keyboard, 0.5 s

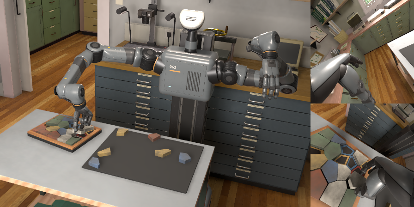R -315 920 1626, -15 95 -27, 48 31 82, 23, tips 16 18 124, 26 70 125, 6 45 64, -14 42 57. L 507 606 1493, 0 100 0, 1 0 100, 96, tips 17 13 122, 29 -106 123, 6 -107 125, -18 -107 121. Base. Camera 990, 3 42 91, 100 -6 0

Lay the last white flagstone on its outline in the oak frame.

R> f4 e1 x15
